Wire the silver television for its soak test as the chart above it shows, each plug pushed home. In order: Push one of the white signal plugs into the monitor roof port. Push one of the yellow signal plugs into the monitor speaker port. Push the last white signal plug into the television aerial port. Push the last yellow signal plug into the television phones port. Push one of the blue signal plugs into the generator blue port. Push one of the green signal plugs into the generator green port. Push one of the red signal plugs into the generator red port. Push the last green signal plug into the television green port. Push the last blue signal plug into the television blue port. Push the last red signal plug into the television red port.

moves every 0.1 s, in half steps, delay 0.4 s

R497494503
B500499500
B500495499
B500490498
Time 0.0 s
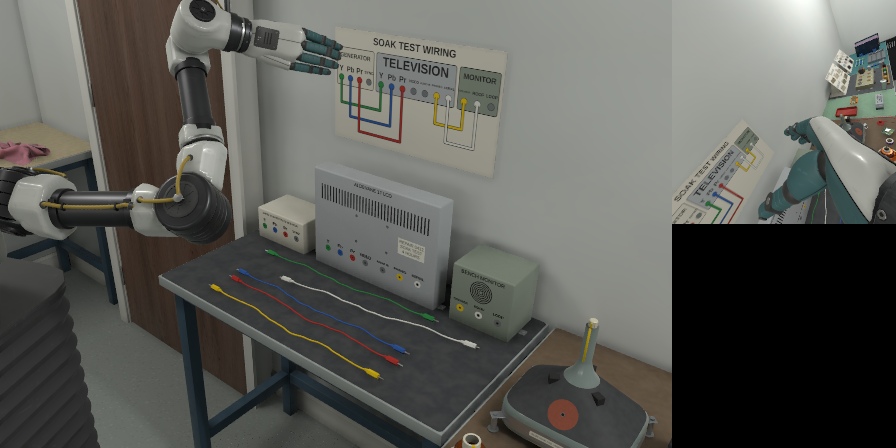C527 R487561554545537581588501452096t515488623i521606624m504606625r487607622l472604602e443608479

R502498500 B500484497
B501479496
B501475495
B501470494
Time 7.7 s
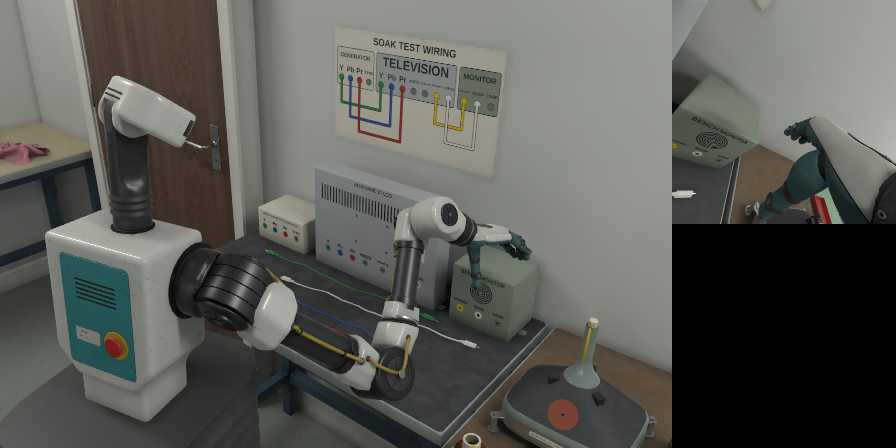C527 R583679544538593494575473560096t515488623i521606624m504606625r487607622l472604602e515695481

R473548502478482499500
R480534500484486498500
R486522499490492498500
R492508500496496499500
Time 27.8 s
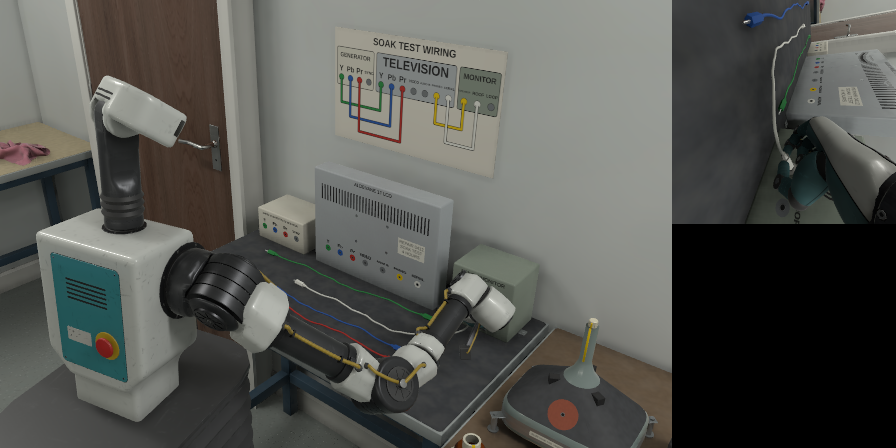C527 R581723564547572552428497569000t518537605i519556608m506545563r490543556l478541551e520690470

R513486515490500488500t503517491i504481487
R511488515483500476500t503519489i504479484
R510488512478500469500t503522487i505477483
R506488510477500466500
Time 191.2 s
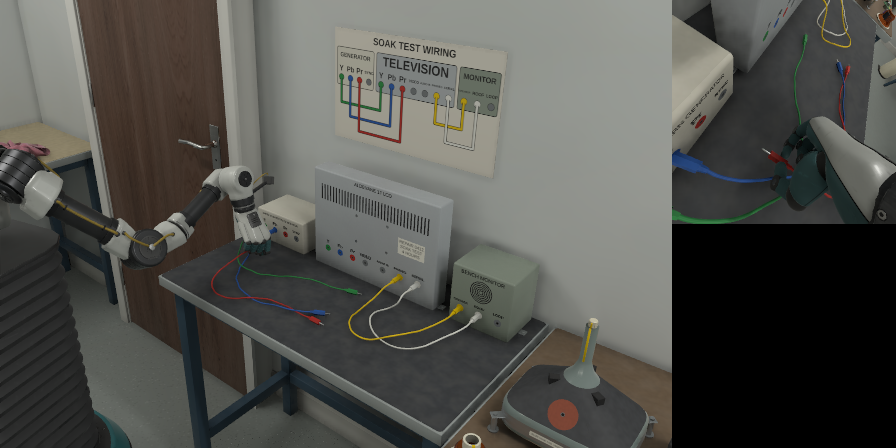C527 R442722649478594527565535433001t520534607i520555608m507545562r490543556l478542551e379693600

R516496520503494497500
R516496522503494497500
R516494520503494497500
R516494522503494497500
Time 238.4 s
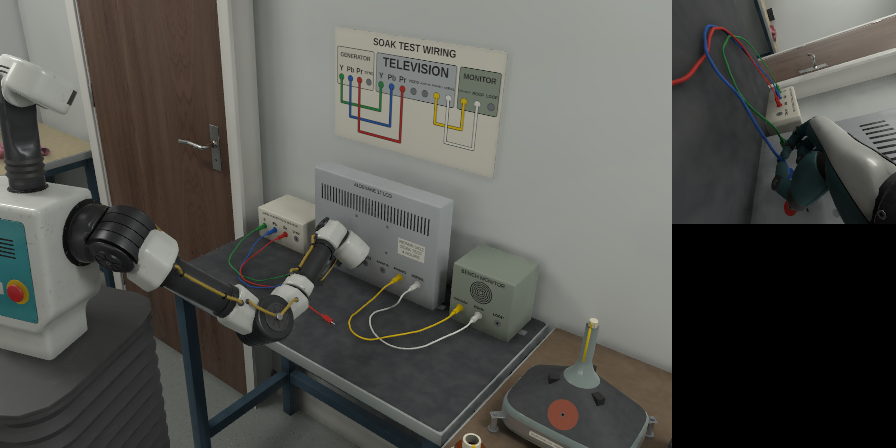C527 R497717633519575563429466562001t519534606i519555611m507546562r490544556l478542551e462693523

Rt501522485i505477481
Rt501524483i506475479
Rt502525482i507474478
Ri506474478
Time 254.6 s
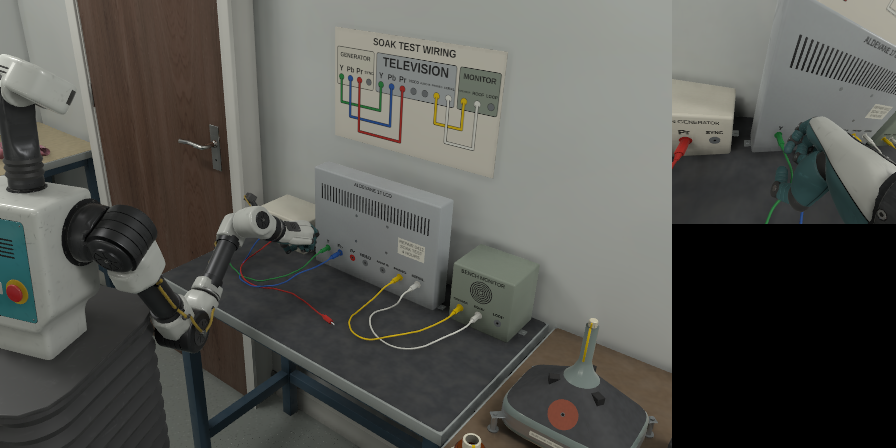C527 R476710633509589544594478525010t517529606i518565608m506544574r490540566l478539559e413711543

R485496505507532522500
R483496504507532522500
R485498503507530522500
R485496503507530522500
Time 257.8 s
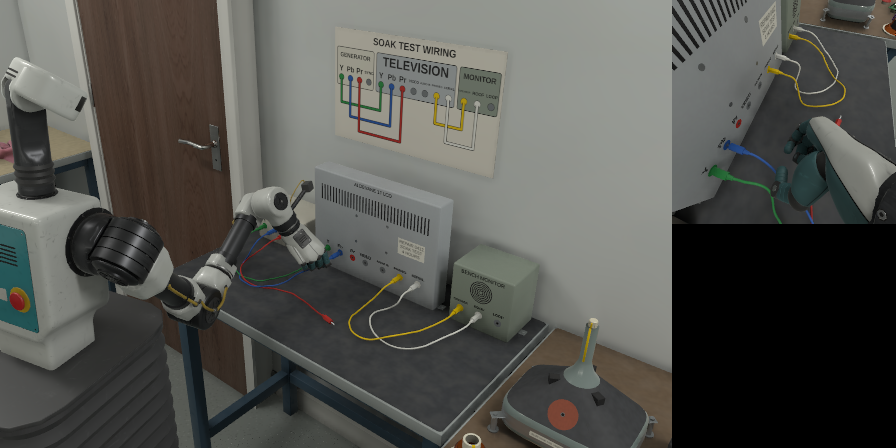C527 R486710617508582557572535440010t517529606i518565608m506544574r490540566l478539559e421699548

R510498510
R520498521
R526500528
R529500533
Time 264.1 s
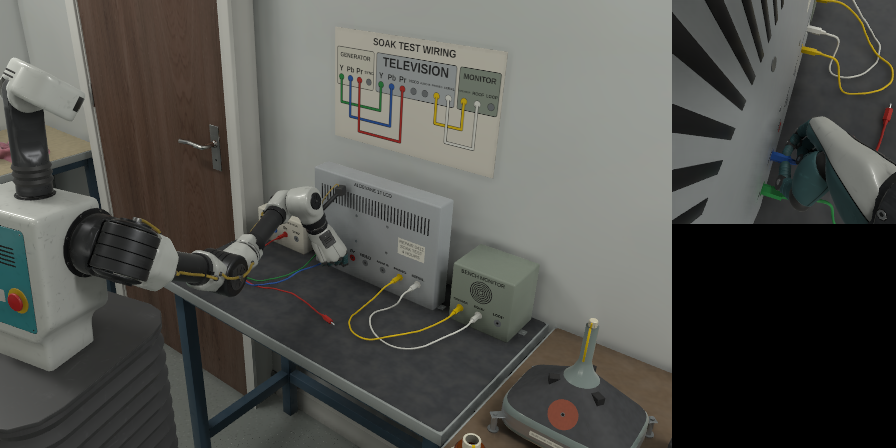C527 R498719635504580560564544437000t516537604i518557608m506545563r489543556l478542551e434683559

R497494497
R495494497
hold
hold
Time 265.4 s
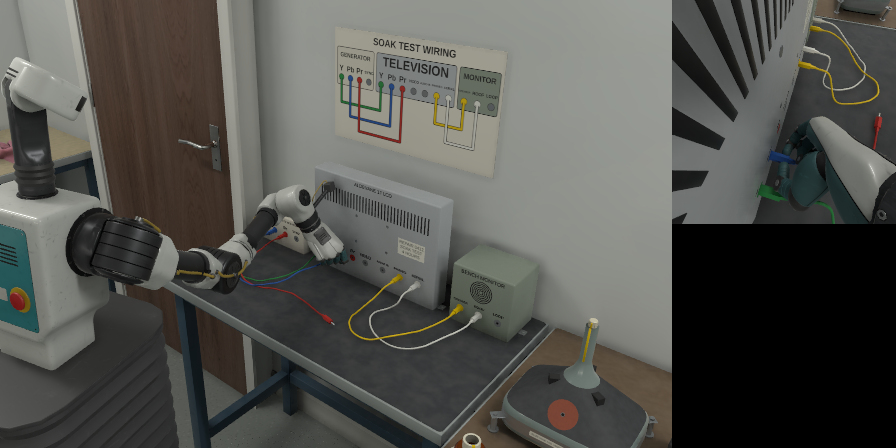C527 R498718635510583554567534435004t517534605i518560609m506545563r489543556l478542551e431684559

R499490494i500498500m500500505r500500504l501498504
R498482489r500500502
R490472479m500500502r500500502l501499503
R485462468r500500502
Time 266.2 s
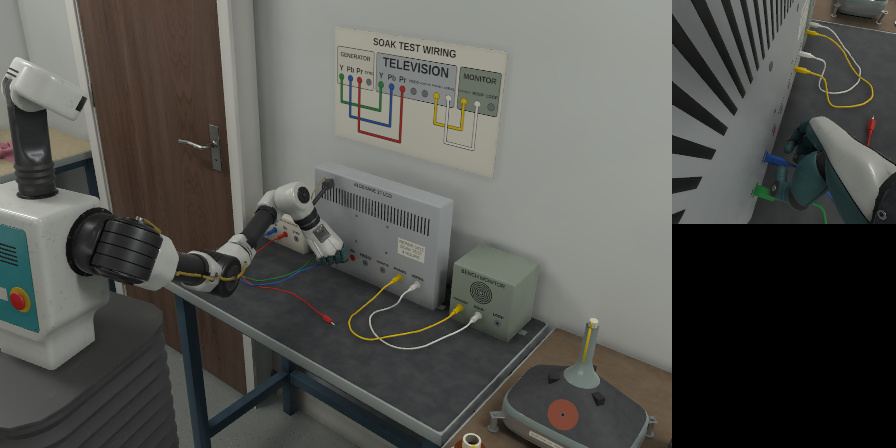C527 R497714631510583554567534435010t518529606i517565608m506544574r490541565l479539558e430687557

R495490458477472493500
R497490460477470493500
R497494460475470492500
R499496461475470492500
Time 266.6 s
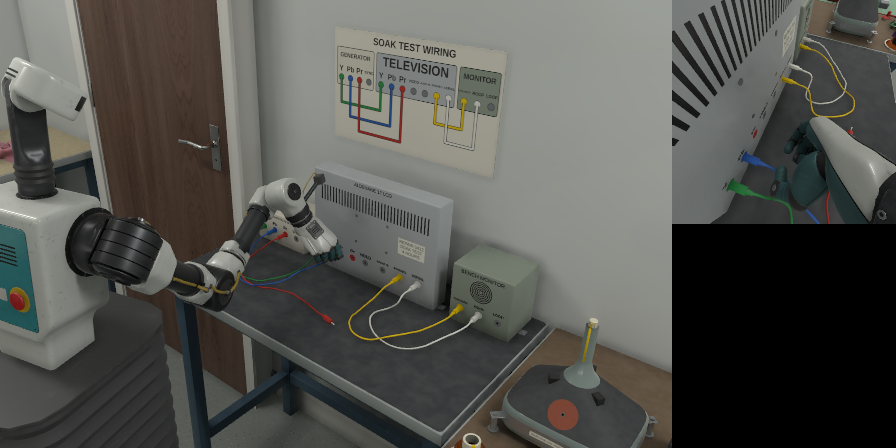C527 R493709621507588548576527440010t518529606i517565608m506544574r490540566l478539560e428693553

R497500460477470493500
R497502460477470491500
R496504462477470491500
R496504462477470493500
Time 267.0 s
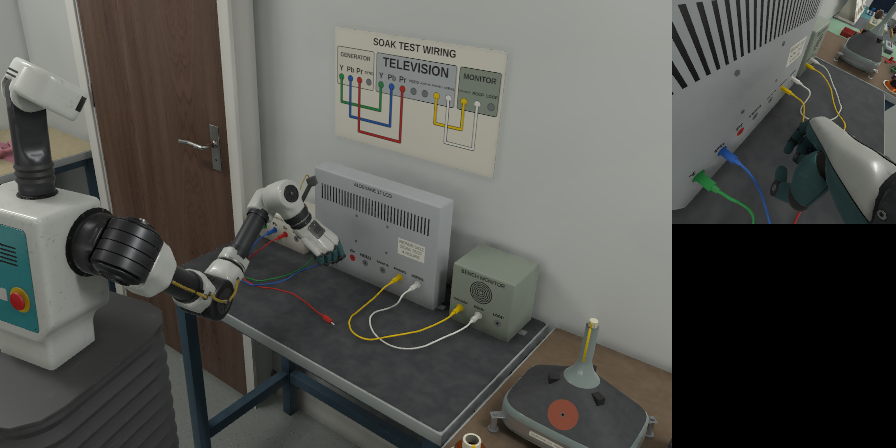C527 R493708614503594535587515453010t518529606i517565608m506544574r490540566l478539560e427695551

R496502462477470493500
R496502462475470492500
R497504460475470492500
R499504461477470493500
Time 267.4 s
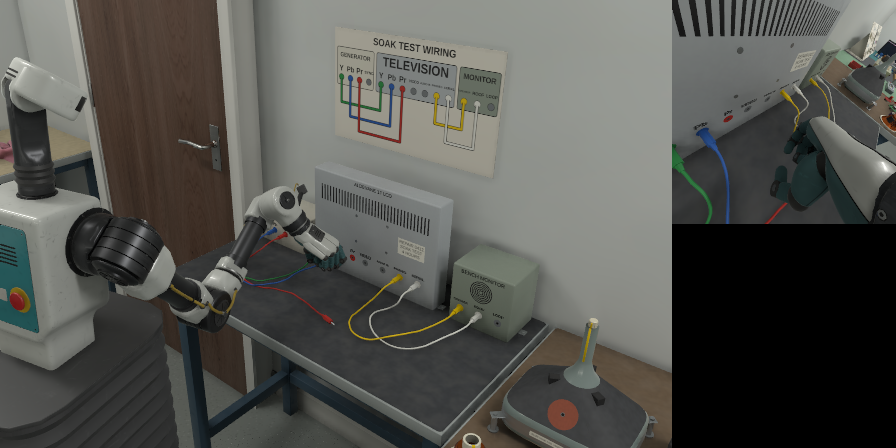C527 R493710604503598518597502474010t518529606i517565608m506544574r490540566l478539560e426701545

R498506465477470493500
R496508470477470493500
R495512476477470493500
R497512479477470491500
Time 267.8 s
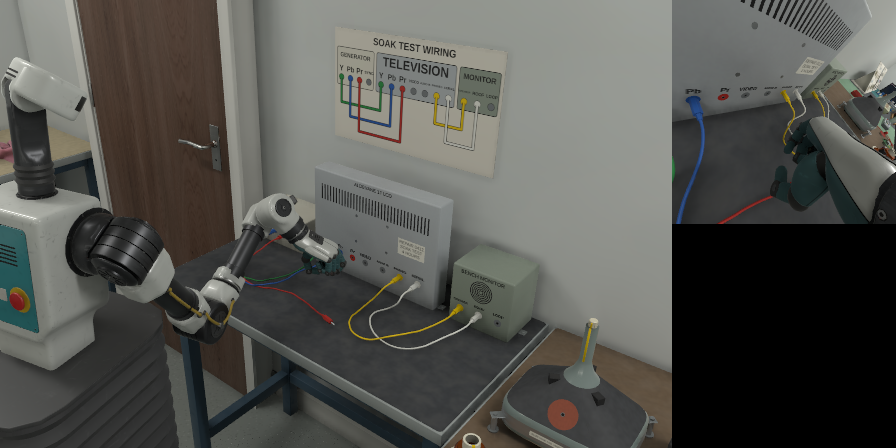C527 R493711595506600502600494496010t518529606i517565608m506544574r490540566l478539560e425705539

R497514479475470490500
R497514479477470493500
R498514481477470493500
R498514481477470493500
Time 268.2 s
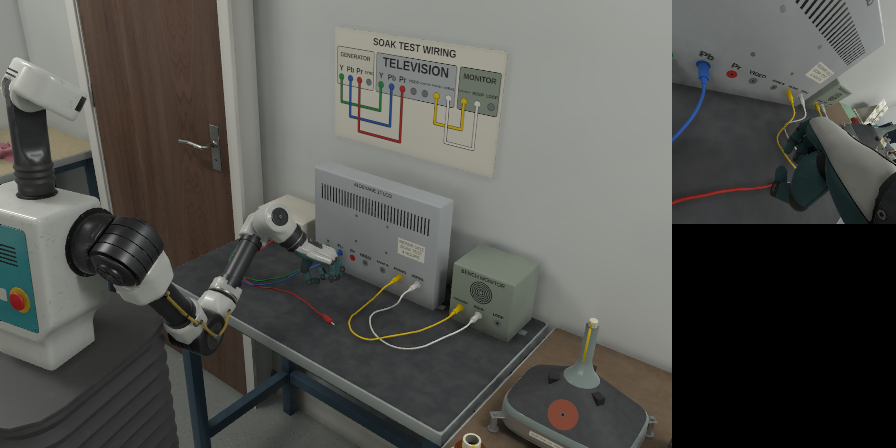C527 R493714589512598487598490519010t518529606i517565608m506544574r490540566l478539560e423708534

R496514481477470493500
R496514481477470493500
R496514481477470493500
R498512481479472491500
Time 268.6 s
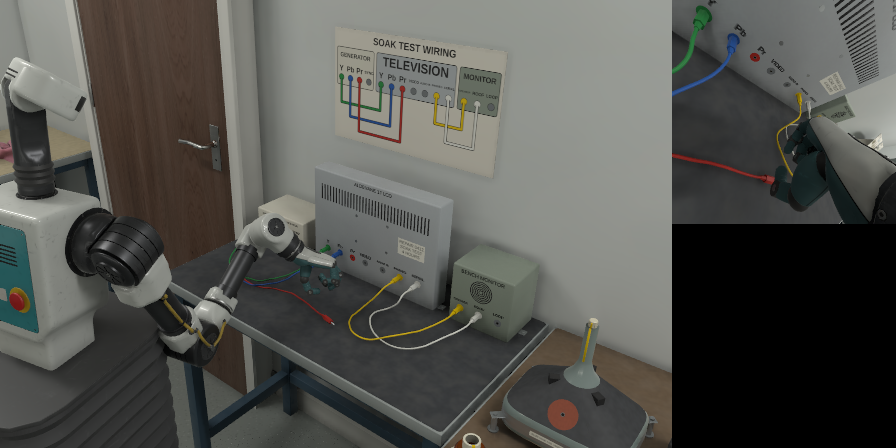C527 R493717585522594474590490542010t518529606i517565608m506544574r490540566l478539560e421711529

R497510485485478495500
R496506489489484495500
hold
R498498498498498500500
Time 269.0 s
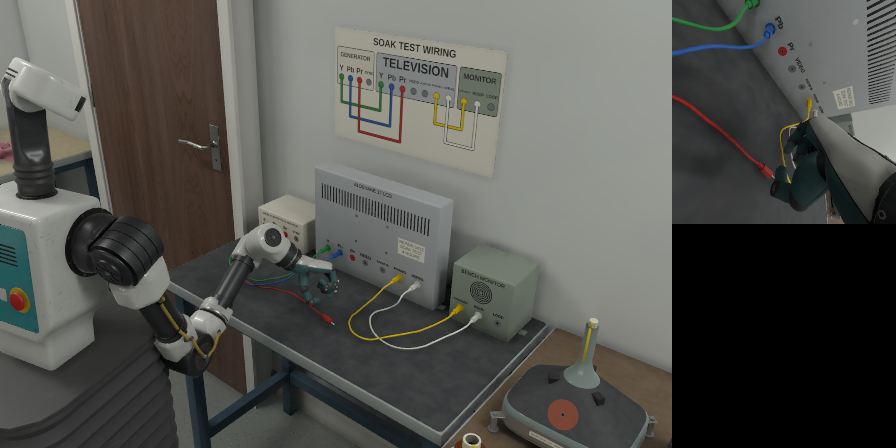C527 R493721580534587465579494561010t518529606i517565608m506544574r490540566l478539560e419714524

R498496500
hold
R498498500
R501508496500506500500
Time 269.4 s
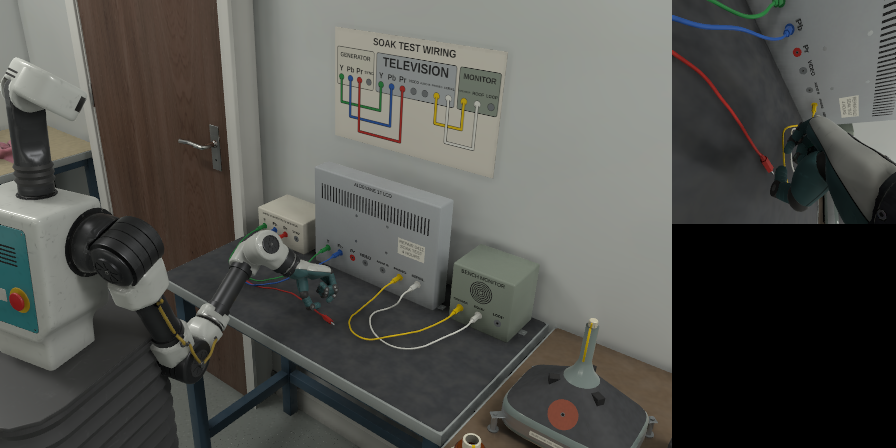C527 R493722579538585463574496567010t518529606i517565608m506544574r490540566l478539560e418715522

R504520493500512500500
R504528491500514498500
R504532491500512498500
R502528492500508500500
R499522496
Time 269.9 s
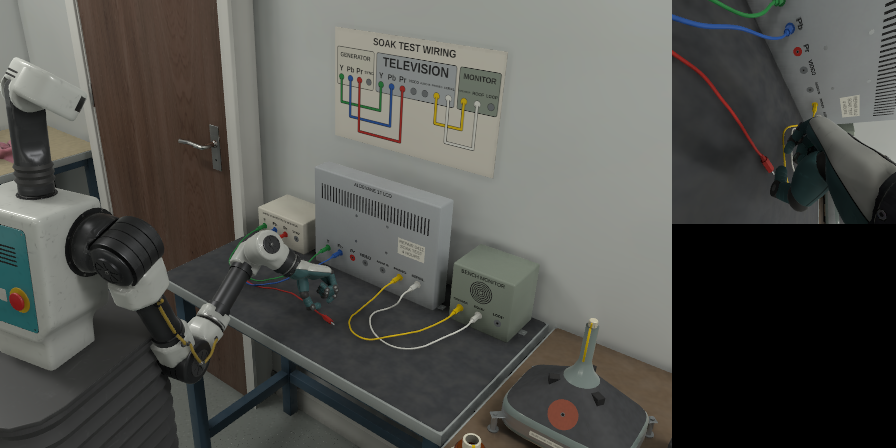C527 R494723579536585462576497565010t518529606i517565608m506544574r490540566l478539560e418715521

R498516500
R498510500
R498506500
hold
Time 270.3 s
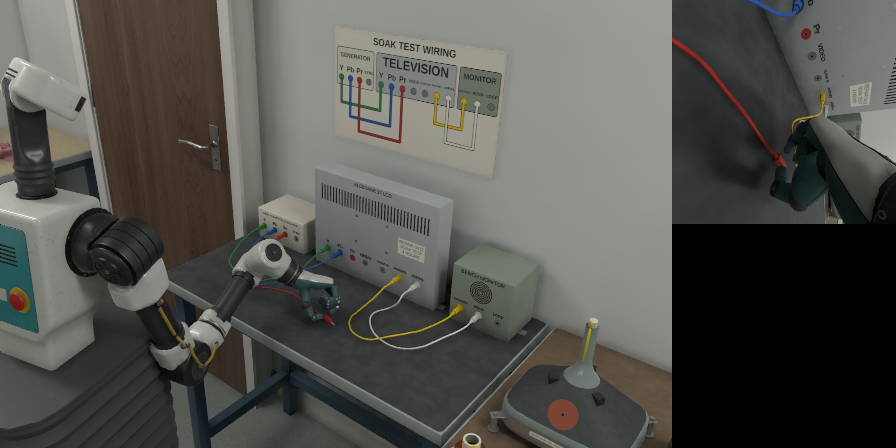C527 R495729577534585459580496560010t518529606i517565608m506544574r490540566l478539560e418715520

hold
Rt501504501i501495500
hold
hold
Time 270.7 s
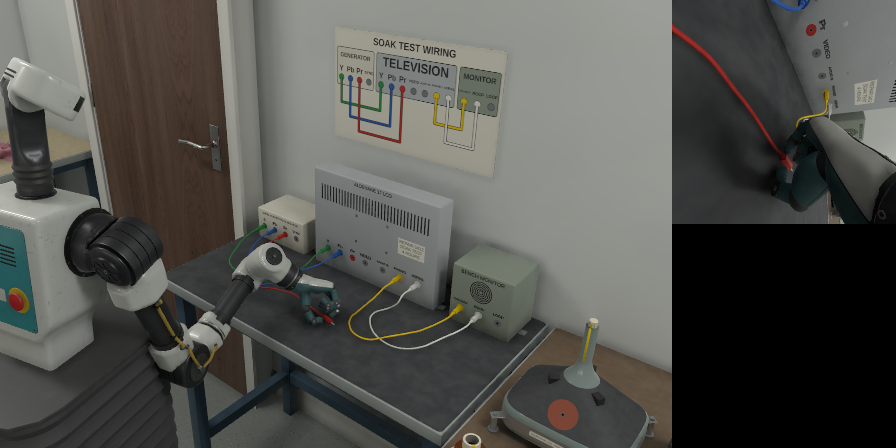C527 R495731577534585460580496559010t517530606i517565608m506544574r490540566l478539560e418716519

Rt501503500i501494500
hold
Rt501499500
Rt500497500i500494499
hold
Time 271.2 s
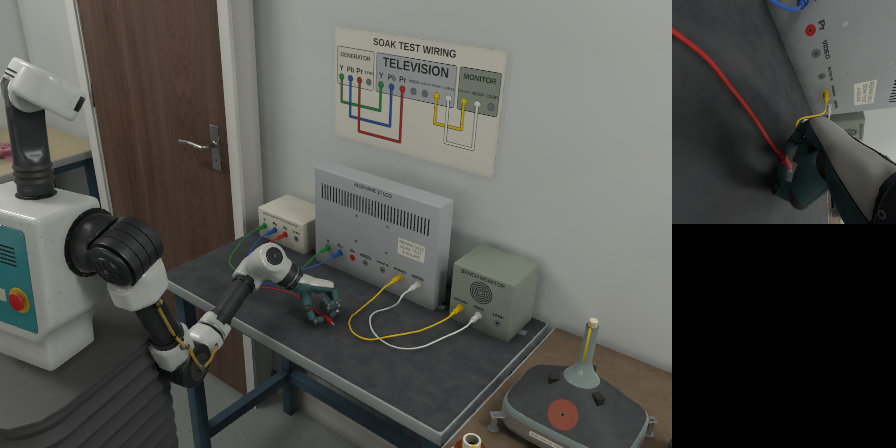C527 R495731577534585460580496559006t517532606i518563608m506544574r490540566l478539560e418716519

hold
Ri501494499
hold
Ri500496499
Rt501509496i502491495m500500499r500500499l501501499
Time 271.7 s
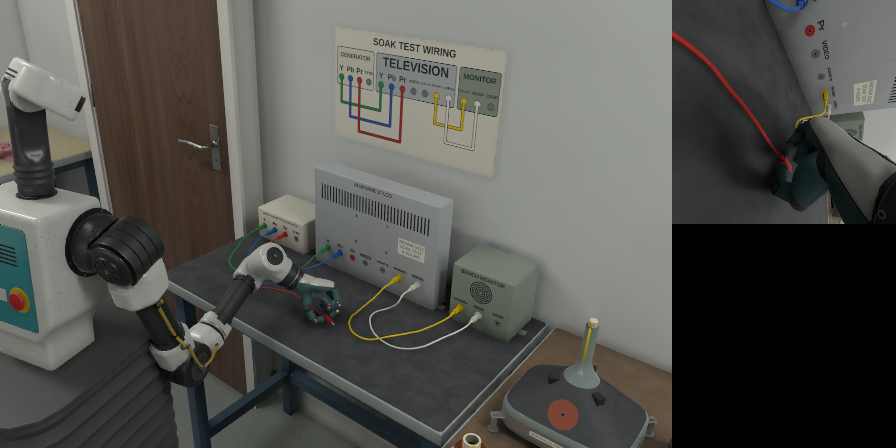C527 R495731577534585460580495559007t517530606i518560608m506544574r490540566l478539560e419716519

Rt503519491i504482489m500500497r500500497l501500497
Rt503525486i505478484
Ri505479486m500500497r500500497l501500497
Rm500500497r500500497l501501497
Rm500500497
R496506499493500496500i505478485m500500497r500500497l500500498
R496506499484500490500m500500497r500501497l500500498
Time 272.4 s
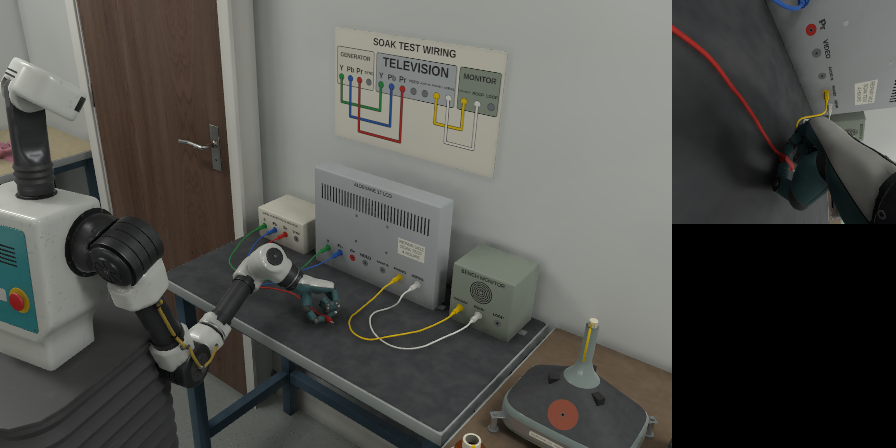C527 R495732577534585460580496559000t517535604i519558606m506544571r490540564l479539557e418716519

R496508499477500485500
R496510499471502481500m500500497r500501497l500501498
R496510499470502479500
R497510497470500479500
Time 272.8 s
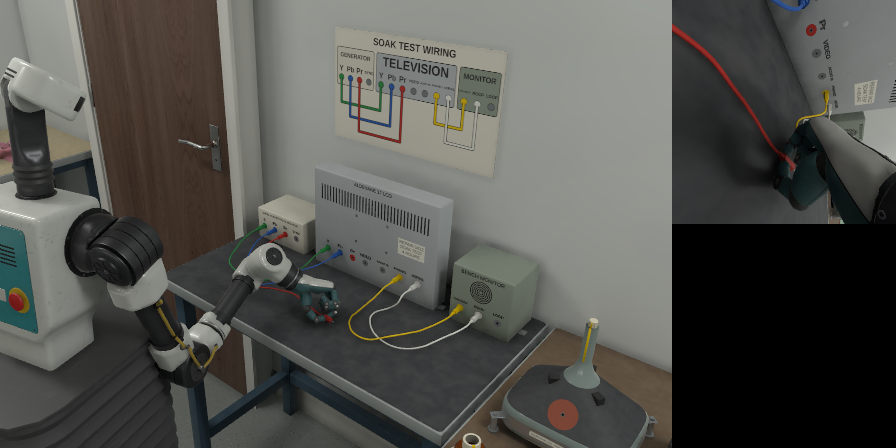C527 R495732577536583457580496559000t517536605i519558607m507544567r490540560l479540554e417715520

R497504497475500484500t504520487m500501498r500501499l500501499
R497494495
R499480496
R498464498498500500500r500501499
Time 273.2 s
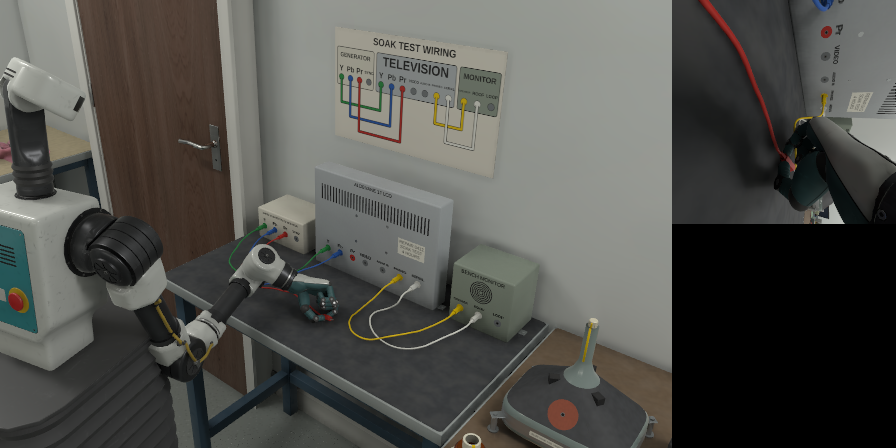C527 R495731577546568443580495559000t517536605i519557606m507544564r490541557l478541552e414714524

R498454500t503518489i504480486
R496452499t502514492i503484489m500501499r500501499l500501499
R496464499t502510495i503488492m500501498r499501498l500501498
R498480500t501506497i501491494m500501499l500501499
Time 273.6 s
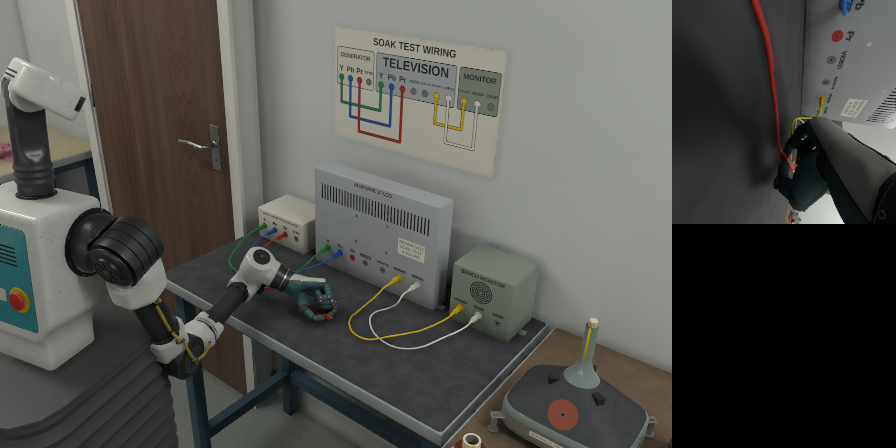C527 R495729576549561437580497560000t517537604i519556607m507545563r490542557l478541551e414714525

R498492500t502507497r500501499
Rm500500501r500501501
hold
R498496502500496500500
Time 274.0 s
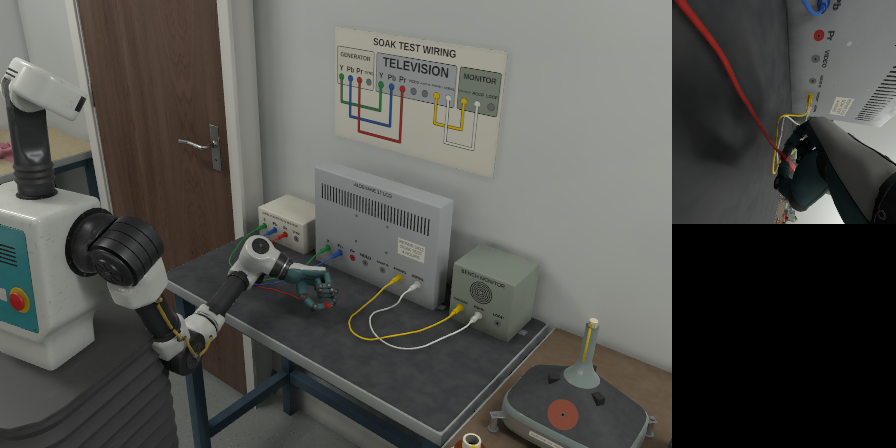C527 R495722576549560437580497560000t517536604i519556607m507546562r490543555l478542550e414713527

R499492506502490500500
R499488512503482503500
R500486518505472505500
R501484523506464508500
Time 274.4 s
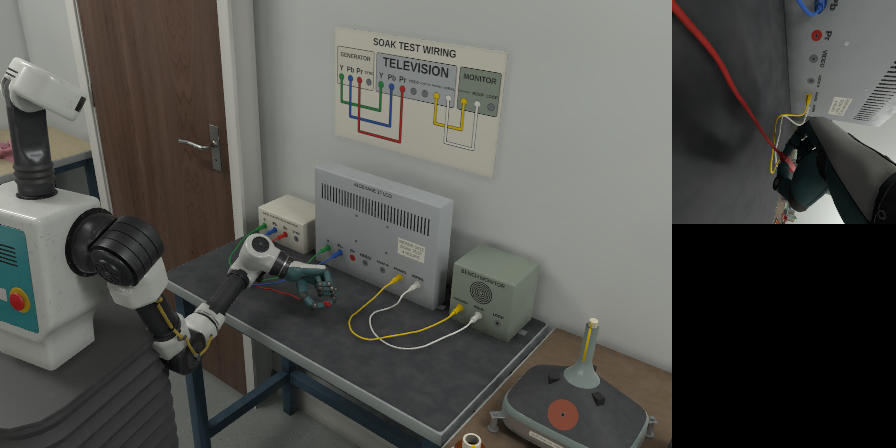C527 R495721576549560437580497560001t518535605i519556607m507546562r490544556l478543550e414713527

R503482525508460510500
R503480525508460508500
R503482525508462508500
R503482525506462508500i502491495l501499501
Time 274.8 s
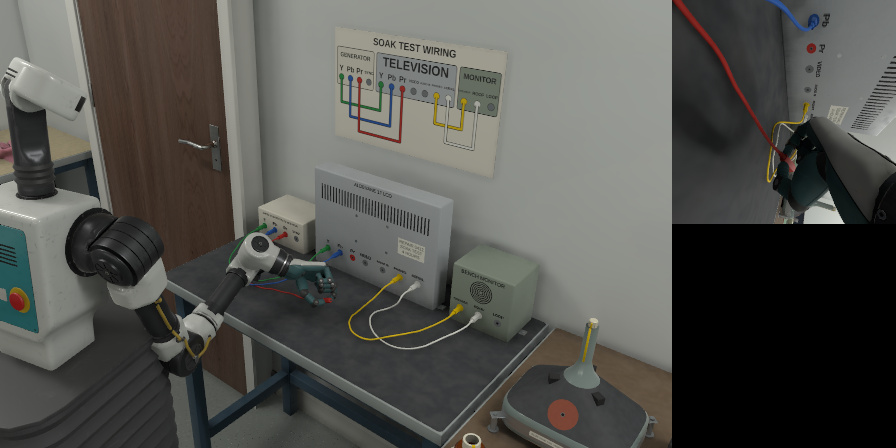C527 R496720579555563445572497569001t518535605i519556607m507546562r490544556l478543550e413714526

R502482527506460508500
R501482525508460510500
R501482525508460510500
R503482525508462508500t501511494i502489493m500499501
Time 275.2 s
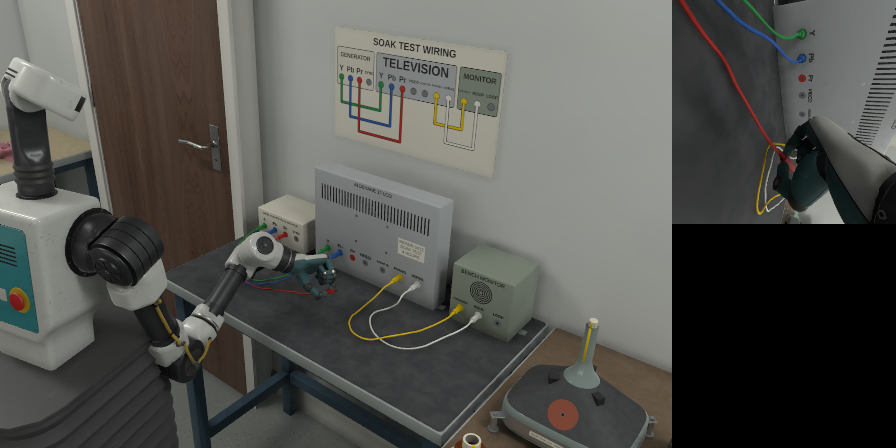C527 R497716586564570468547497588001t518535605i519556607m507546562r490544556l478543550e416715522

R502484527508462508500t501514492i502487491
R502486527508462510500t502513493i503487492
R502492527506462510500t501509495i502490494m500500499r500500499
R504496528508460510500
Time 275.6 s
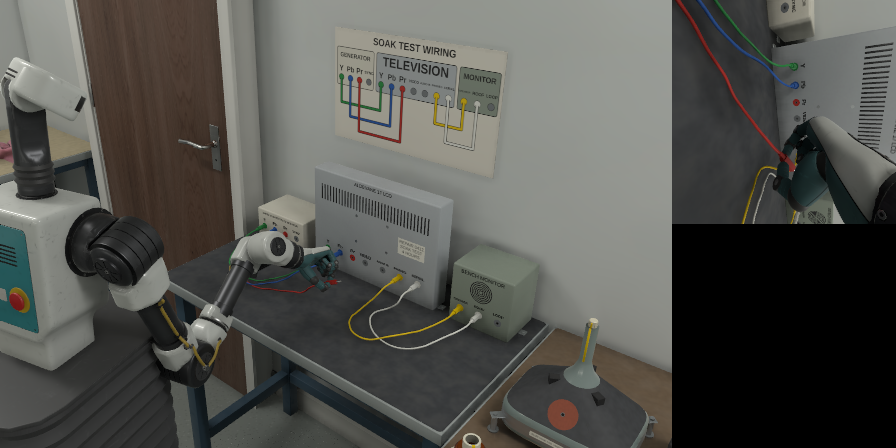C527 R498714593566575490521494598001t518535605i519556607m507546562r490544556l478542551e424715517

R504500530508460510500t502512494i503488493
R502500529508460510500t502514492i503486491
R502498529508462508500t503517490i504484489m500500501
R504498530508462508500t503519489i504482488
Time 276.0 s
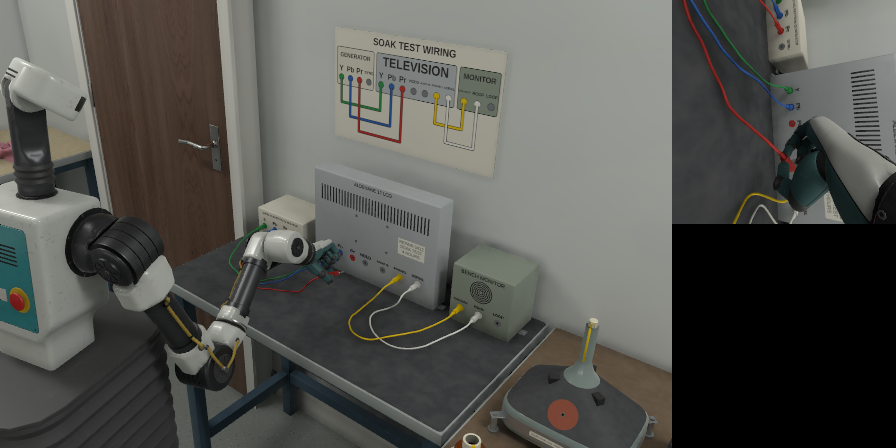C527 R499712599562578509497490600000t517536605i519556606m507545563r490544556l478542551e433714514

R503500531508460510500t503521487i504480486
R502500529508460510500
R502500529508460510500t504523486i505478484
R505502532508462510500
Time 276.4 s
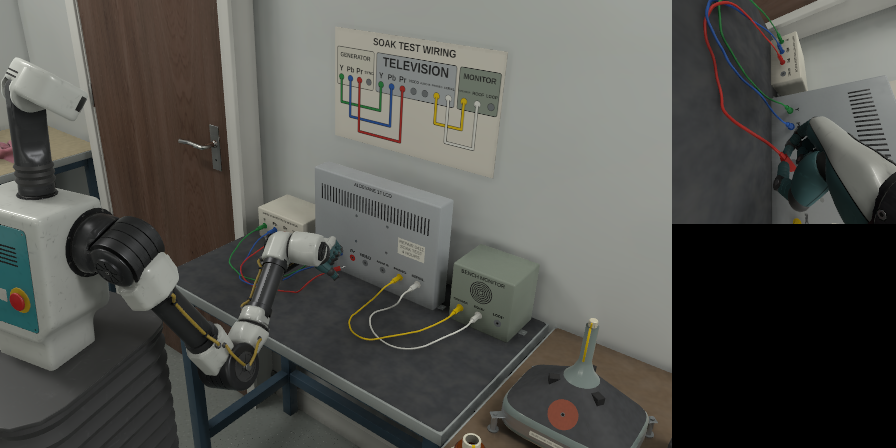C527 R499713606551581529470485594000t517536605i519556606m507545562r490544555l478542551e446709509

R507508532506462510500
R511514533506464508500
R513520536506466508500
R511518531506472508500t504521487i505480485
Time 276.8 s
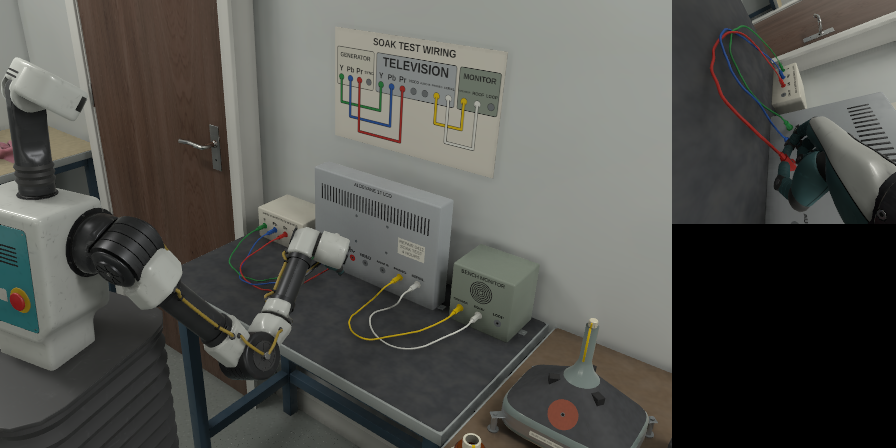C527 R500714614533582548444476579000t517536605i519555607m507545563r490544555l478542551e459701511

R507514524505478505500t504522487i505479485
R503506513503486503500t504521487
R499500504t503517490i504483488m500501499l500501499
Rt503513494i503486492m500501498r500501498
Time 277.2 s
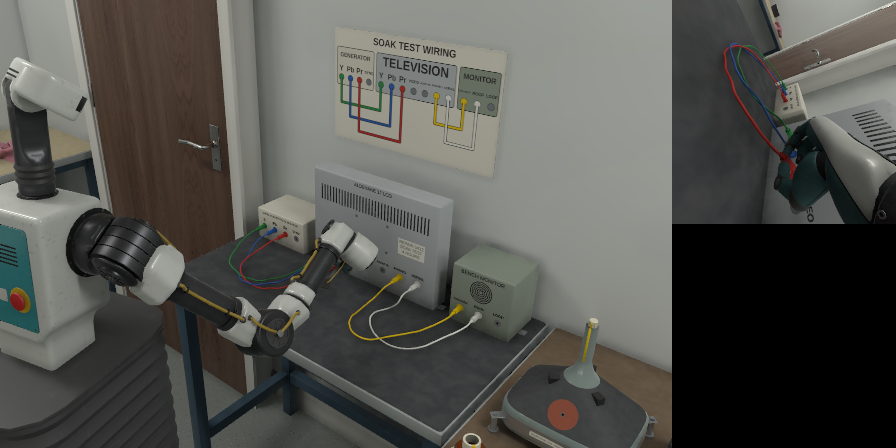C527 R502717620517581556429470564000t517536605i519555607m507545563r490544555l478542551e463695519

Rt502510496i502489494r500500499
Rm500499500
R502498502500502498500t502511495i502489493r500499501l500499501
R506500510503502497500
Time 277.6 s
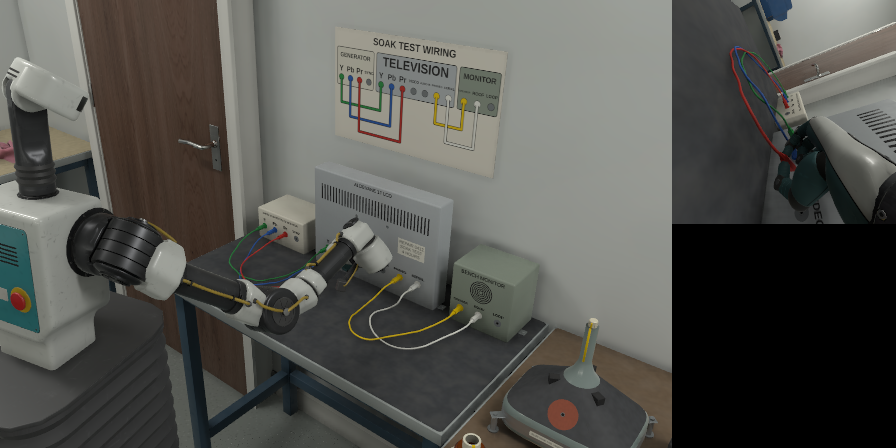C527 R503720624508580560424466555000t517536605i519555607m507546562r490544555l478542550e465689527

R510500512505502495500
R508498512505502497500
R506496510
R505494507
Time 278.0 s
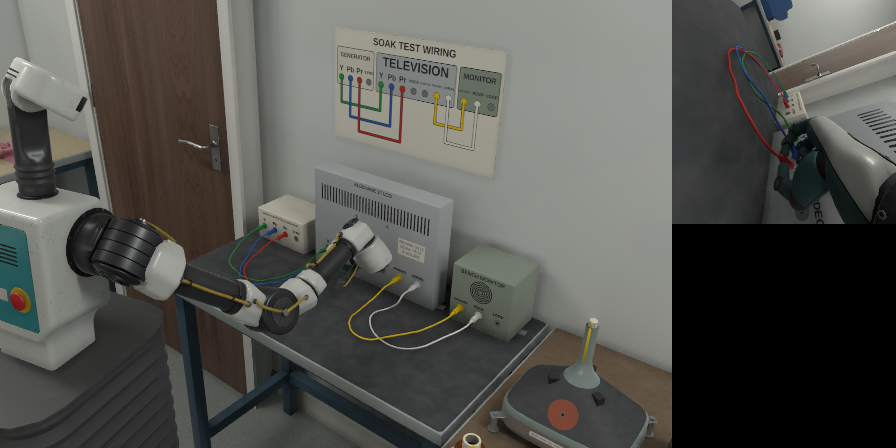C527 R504720624509580560424467555000t517535606i521555608m507545562r490543555l478542550e465689527

R503494505
R503494505t502515492i503488492m500500501l501500500
R503494503500502498500t502517491i503485491
R503490503503502497500t503519489i504484489
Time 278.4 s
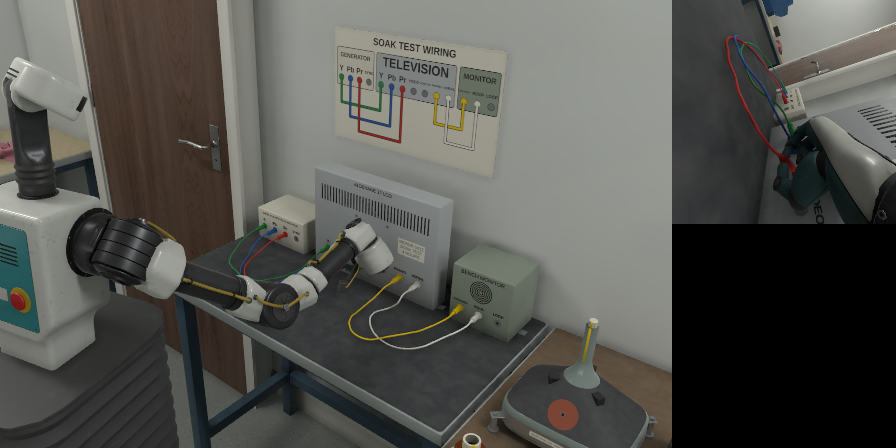C527 R506720627511578562424466555000t517535606i519555607m507545562r490543556l478542551e465687530

R504486501505504495500t503521487i504482487
R504482501510504492500t503523485i505480485
R504482501510504492500t503524485i505479484
R502484500510504494500t503523486
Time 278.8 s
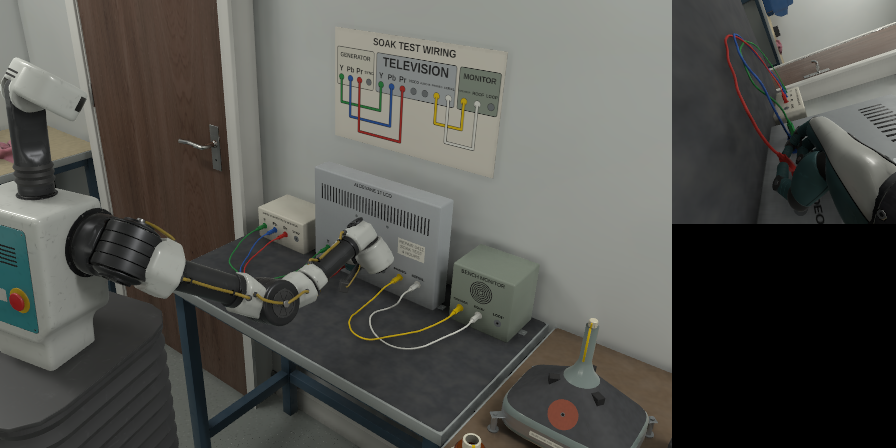C527 R506720627511578562424467555000t518535606i519555607m507545562r490543556l478542551e465686531

R502484502507504495500
hold
hold
hold
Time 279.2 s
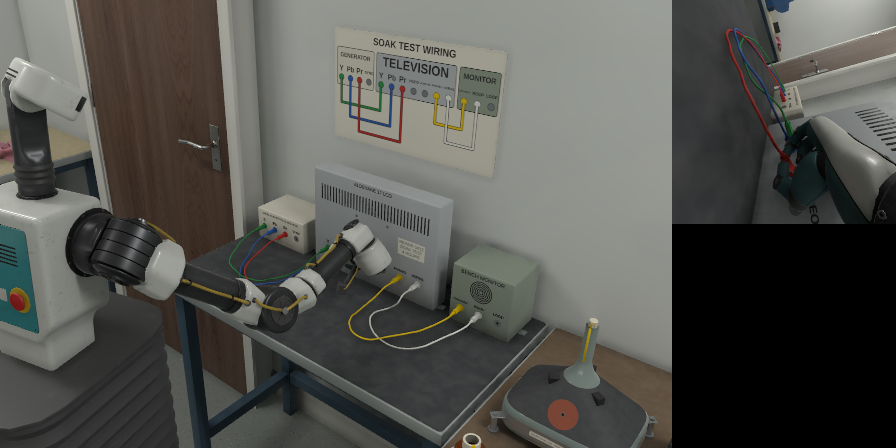C527 R506719628516574566424467555000t518536605i519555607m507545563r490543556l478542550e464689527

hold
R507486504
R512484509502500498500i505478482
R516484512507500504500
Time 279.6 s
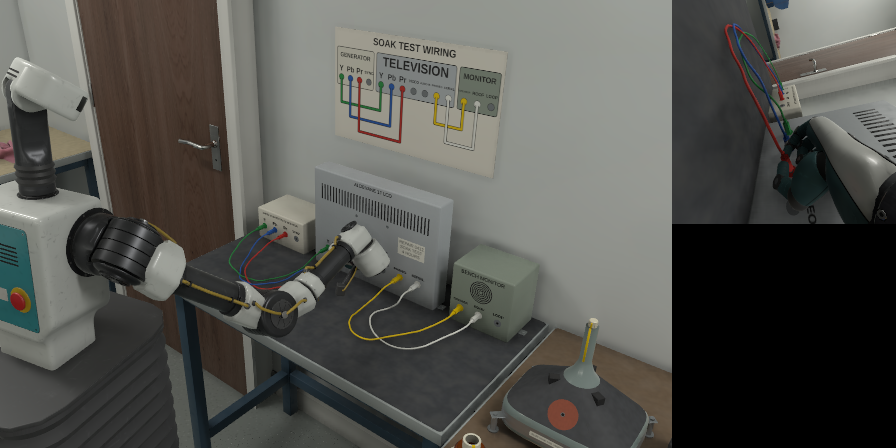C527 R507719628517572567424467556000t518536605i519555608m507545563r490543556l478542550e464690526

R516486510514502511500
R517488508519504515500
R517488508522504513500
R515488505521504515500
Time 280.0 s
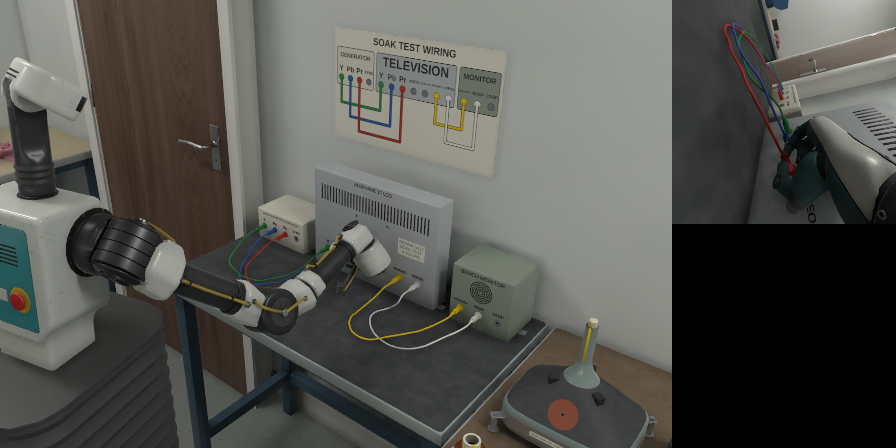C527 R507718629516572567424466555000t519536605i519556608m507545563r490543556l478542550e465688528

R513488505518504512500
R513488505508506502500
R511488505496506489500
R511486507490504479500
